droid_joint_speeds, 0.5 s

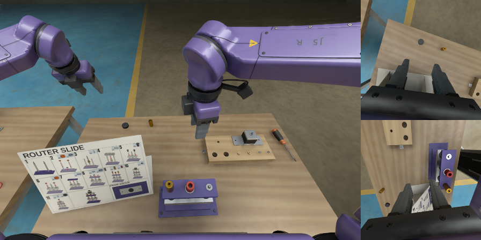R joints 145 28 68 112 107 99 119, 362 -49 387, 0 0 -100, -98 -19 0, 38. L joints 148 57 46 101 77 94 16, 545 333 380, 34 6 -94, 18 -98 0, 51. Torso joints 750. Base. Head 0 50. Camera 126 2 702, 64 0 -77, 0 -100 0

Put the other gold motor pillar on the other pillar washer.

[0.00, -0.02, 0.01, 0.00, 0.00, 0.00, 0.01, 0.59, 0.00, 0.01, 0.00, 0.01, 0.00, 0.00, 0.00, 0.46, 0.000, 0.000, 0.000, -0.414, 0.00, 0.00]
